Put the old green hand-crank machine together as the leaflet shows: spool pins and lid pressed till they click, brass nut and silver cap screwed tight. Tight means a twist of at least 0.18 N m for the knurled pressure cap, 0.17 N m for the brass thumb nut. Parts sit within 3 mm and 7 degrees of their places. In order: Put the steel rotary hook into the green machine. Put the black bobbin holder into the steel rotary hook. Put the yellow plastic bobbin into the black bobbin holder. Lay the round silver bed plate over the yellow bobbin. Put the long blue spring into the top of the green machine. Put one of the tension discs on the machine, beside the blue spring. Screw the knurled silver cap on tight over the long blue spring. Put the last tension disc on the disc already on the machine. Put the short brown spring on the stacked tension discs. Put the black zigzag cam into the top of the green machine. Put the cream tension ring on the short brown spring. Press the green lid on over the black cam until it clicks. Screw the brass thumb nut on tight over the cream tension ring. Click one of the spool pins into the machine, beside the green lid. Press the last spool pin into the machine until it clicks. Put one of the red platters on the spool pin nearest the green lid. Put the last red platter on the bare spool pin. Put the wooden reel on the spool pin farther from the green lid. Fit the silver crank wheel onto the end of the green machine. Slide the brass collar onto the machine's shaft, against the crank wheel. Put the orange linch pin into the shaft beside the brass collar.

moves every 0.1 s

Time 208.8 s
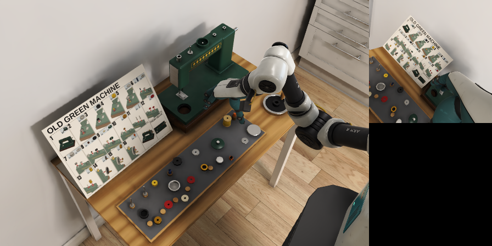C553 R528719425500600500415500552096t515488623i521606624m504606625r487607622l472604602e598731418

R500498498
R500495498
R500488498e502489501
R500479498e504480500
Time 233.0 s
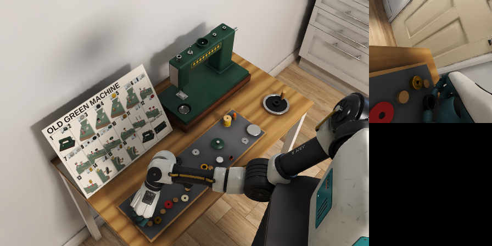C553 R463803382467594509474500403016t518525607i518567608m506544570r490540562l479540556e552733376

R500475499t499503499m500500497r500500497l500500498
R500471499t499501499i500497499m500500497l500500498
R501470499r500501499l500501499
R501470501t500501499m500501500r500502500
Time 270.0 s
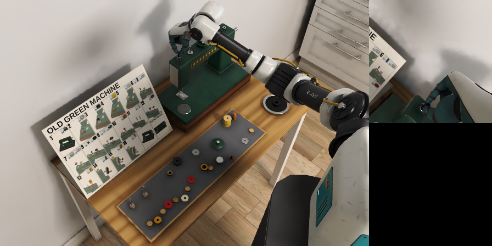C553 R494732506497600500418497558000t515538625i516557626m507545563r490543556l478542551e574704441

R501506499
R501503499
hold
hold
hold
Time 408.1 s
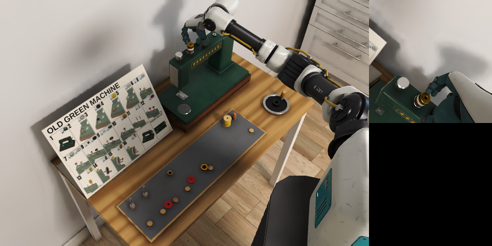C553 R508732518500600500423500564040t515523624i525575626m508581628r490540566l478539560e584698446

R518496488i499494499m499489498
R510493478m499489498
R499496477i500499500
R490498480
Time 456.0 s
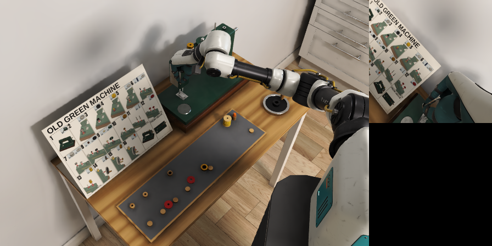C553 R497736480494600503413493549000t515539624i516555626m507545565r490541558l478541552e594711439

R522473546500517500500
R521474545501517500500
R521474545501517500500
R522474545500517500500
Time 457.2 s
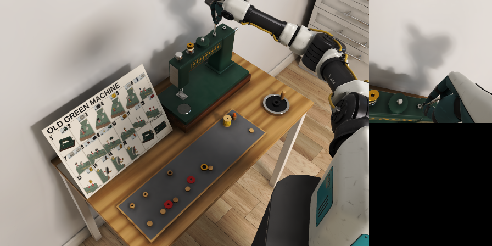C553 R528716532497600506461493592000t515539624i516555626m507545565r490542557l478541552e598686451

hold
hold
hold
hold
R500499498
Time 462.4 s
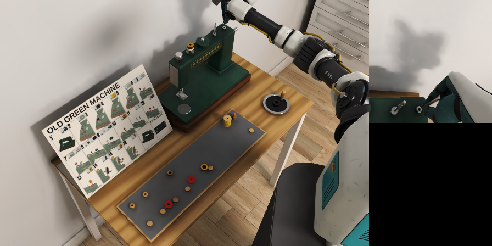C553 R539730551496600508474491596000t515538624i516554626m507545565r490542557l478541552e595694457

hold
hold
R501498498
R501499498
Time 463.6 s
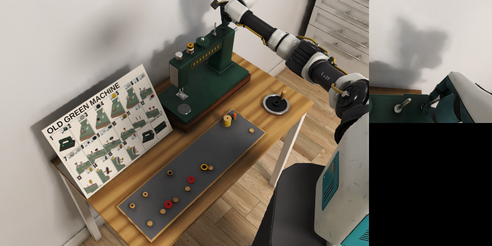C553 R539736551497600505474494596000t514538624i516554625m507545565r490542557l478541552e589696456

R501518498t503507498
R501521498
R501520498t501508498i501493498
R501521497
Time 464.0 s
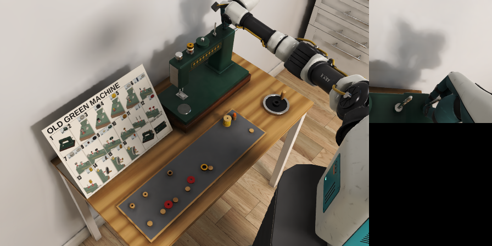C553 R539737552496600507474493596000t515538624i516554625m507545565r490542557l478541552e588697456

hold
R500517498
R500511498
R500504498
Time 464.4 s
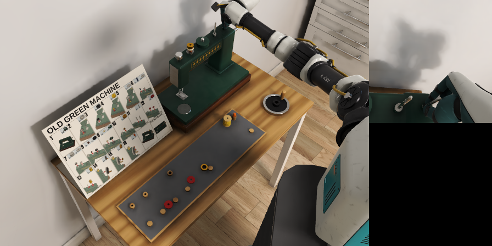C553 R539737552496600506474493596000t514539624i516554625m507545565r490542557l478541552e587697456

R501498498
R501495497
R501495497
hold
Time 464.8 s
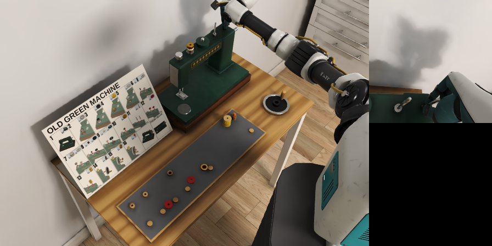C553 R539737552497600504474495596000t514538625i516554625m507545565r490542557l478541552e589696456

hold
hold
R501495498t501506498i501495498
Rt500502499i500498499
Rt500499500i500501500
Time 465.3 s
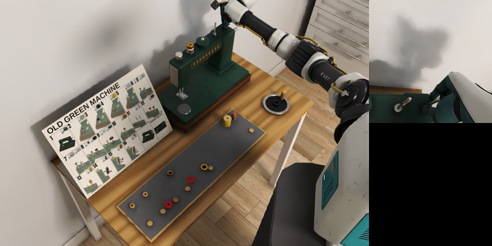C553 R539736552497600504474495596000t514538625i516555626m507545565r490542557l478541552e590696456

R501495498t500497500i500503500
R501491497t500495500i499505500
R501486497i499505500m500498503r500499504l500499503
R501480498m500498504l500499504
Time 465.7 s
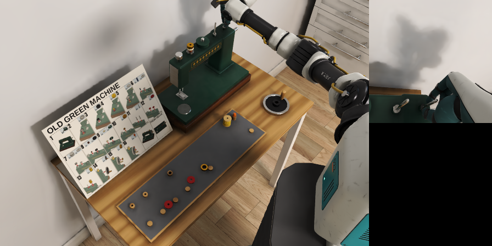C553 R539734551497600505474495596003t514533625i516559625m507544565r490542558l478540553e590695457

R501475498t501500500m500498505l500499503
R501473497m500499504r500500502l500500502
R501473497r500500502l500500502
R501476498m499500502
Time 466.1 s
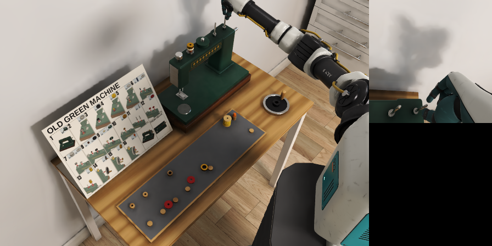C553 R539724551497600505474495596003t515533625i515561626m507542571r490541562l478540557e591692458

R500482498m499501502r500500502l501500502
R501489498r500500502
Rm500501502
Rr500500502l500500501
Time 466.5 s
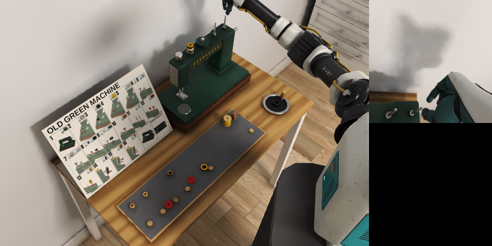C553 R539720552497600505474495596004t515533625i515561626m506543573r490541564l479540559e590690459

Rm500501501r500499501l500499501
Rr500499501
Rt500499500i500502500
Rt500489502i499513502
Rt500474502i499529502
Rt500463499i499538498
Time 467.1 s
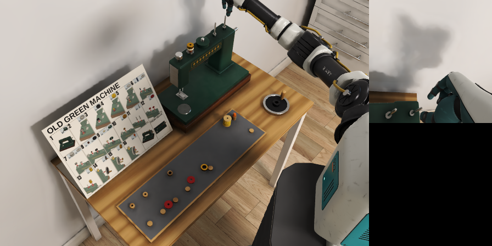C553 R539720552497600505474495596023t515521627i515575628m506544574r490540566l479539560e590690459

Rt500466497i500530496
Rt500479496
Ri501506498
hold
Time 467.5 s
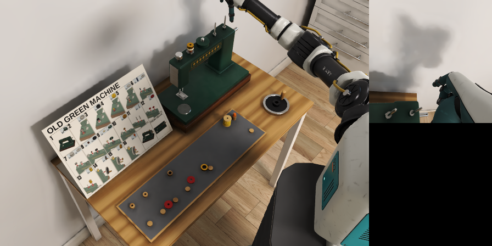C553 R539720552497600504474495596070t515489623i515605624m506544574r490540566l479539560e590690459

hold
hold
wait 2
R500494497t500512502i500488502
R499491495500499500500t500516500i500481497
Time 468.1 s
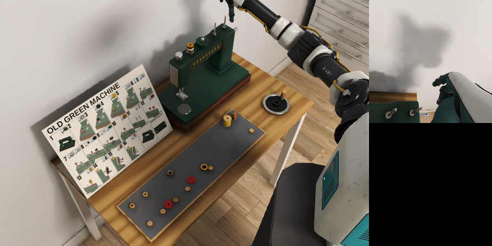C553 R539719552497600504474495596068t515491623i515602624m506544574r490540566l479539560e590690459

R494488489500495500500t500515497i500484495
R490489481500491500500t500511491i501485483
R483491471501486500500t501512484i501489486
R479495464500483500500t501511486i501490491
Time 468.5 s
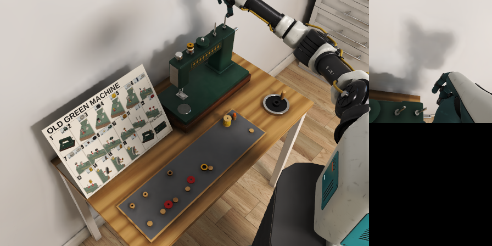C553 R536716547497600505466495594038t515508618i516580613m506544574r490540566l479539560e596689460

R475497460500481500500t501511491i500497498
R474498459500480500500t500503497i500497500
R474499459500479500500t500503499i500499499
R475499460499479500500t500504499i501494498m500500499r500500499l500501499
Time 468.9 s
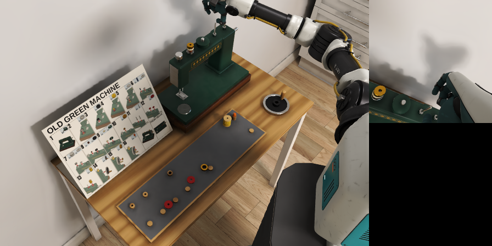C553 R524716530497600505440494579024t516519606i516573608m506544574r490540566l479539560e605684461

R475499459499479500500t500502500i500499500m500500501r499500500l500501500
R476499458500480500500t501504499i501495499m500500499r500500499l500500499
R478500458500480500500t500499501i499502501m500500501r500500501l500500501
R479501457500480499500i500502501
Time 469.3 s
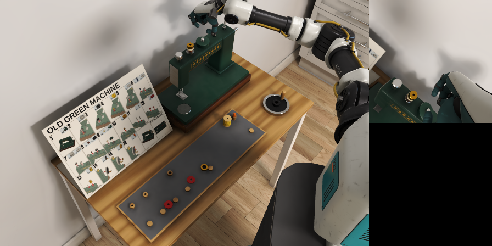C553 R514716514496600503419495559019t517523606i517569607m506544574r490540565l478539559e607684461

R479501458500480499500
R479502458500480500500i500501500
R479503458500479500500
R480504457500479500500
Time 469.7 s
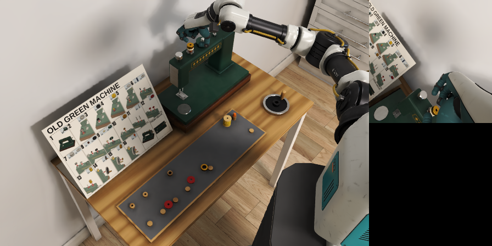C553 R506717497496600503406495534022t516521607i517572608m506544575r490540566l478539560e603691459

R483508458500480500500
R487514460500480499500
R491520462500480499500
R493525462500480500500
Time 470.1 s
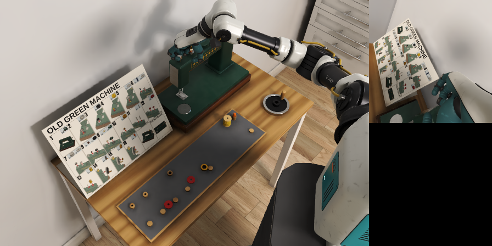C553 R499723481496600502400496506022t516521607i517572608m506544575r490540566l478539560e597700455

R494527462499480500500
R494527462500480500500
R495526462500480499500
R495527462500480499500
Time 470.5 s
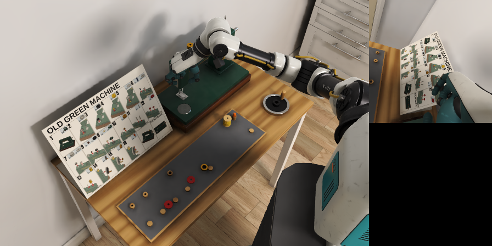C553 R497735466496600501403497478022t516521607i517572608m506544575r490540566l478539560e594709449

R494527462500480499500
R494528462500479500500
R494527462500480500500
R495527462500480499500
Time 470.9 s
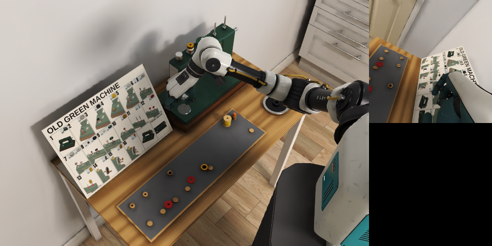C553 R494747451497600500413497451022t516521607i517572608m506544575r490540566l478539560e588720439

R495526462501480499500
R495527462500480500500
R494527462500480500500
R494527463500480499500
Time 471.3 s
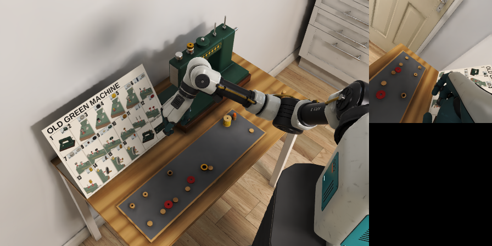C553 R492757438497600500427498431022t516521607i517572608m506544575r490540566l478539560e579728426

R494526463501479499500
R495526463501480500500
R495526462500480500500
R495527462500480499500
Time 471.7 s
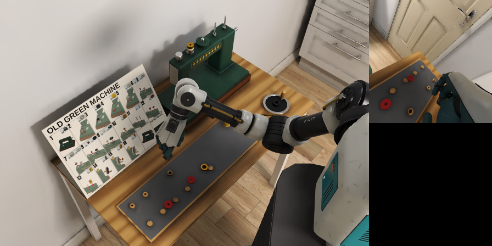C553 R489770421498600499453499412022t516521607i517572608m506544575r490540566l478539560e570733413

R494527462500480499500
R495527462501480500500
R495526463501480500500
R495526463501480500500
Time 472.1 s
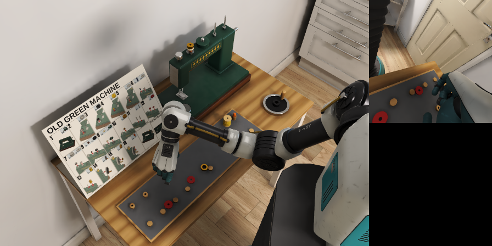C553 R487781406499600500479499402022t516521607i517572608m506544575r490540566l478539560e560733399

R495526464500480500500
R496526466500482500500
R496525473501486500500
R498523481501491500500
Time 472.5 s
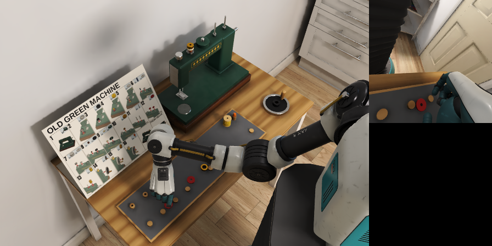C553 R485793393500600500504500400022t516521607i517572608m506544575r490540566l478539560e551729389

R499517491500495500500
R500511497
R501505499
hold
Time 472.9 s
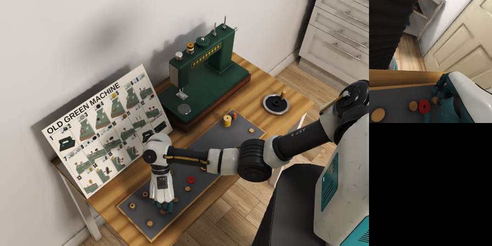C553 R484799391500600500509500400022t516521607i517572608m506544575r490540566l478539560e548727389

hold
hold
hold
R500499499
R499499500
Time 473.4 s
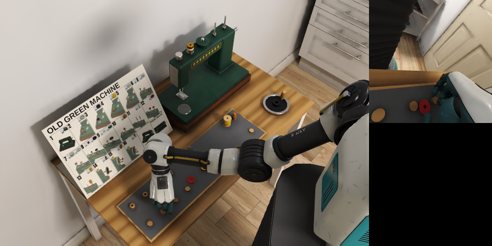C553 R484799391500600500509500400022t516521607i517572608m506544575r490540566l478539560e548727389

hold
hold
hold
R502501499
R502505499
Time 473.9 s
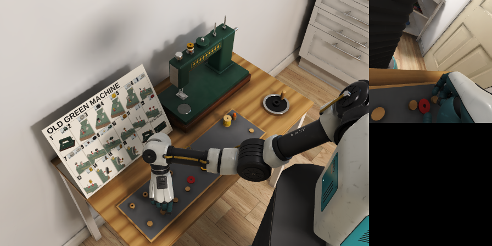C553 R484799391500600500509500400022t516521607i517572608m506544575r490540566l478539560e548727389

R502509499
R500511500
R501509500
R500505499
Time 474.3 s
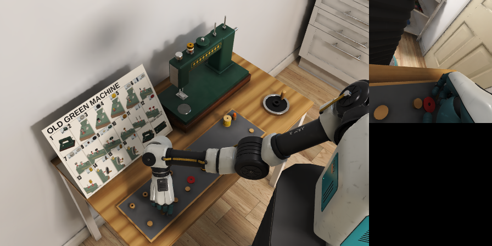C553 R484803391500600500509500400022t516521607i517572608m506544575r490540566l478539560e546725390

R501502499
hold
hold
hold
R500499499t501505499i500495500
